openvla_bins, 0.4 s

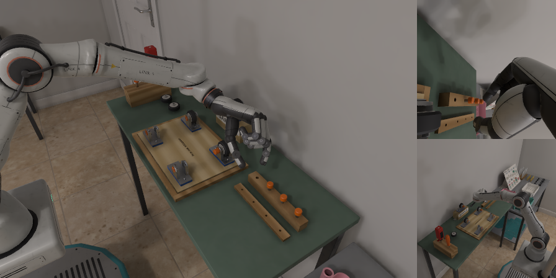R 123 59 818, 14 99 -10, 97 -15 -17, 20, tips 21 37 177, 22 96 178, 9 61 105, -14 57 94, -31 56 85. Base. Camera 665, -3 -78 -62

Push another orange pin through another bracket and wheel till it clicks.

159 149 116 73 86 133 38 128 128 128 128 128 128 128 128 128 128 128 128 128 128 128 128 128 128
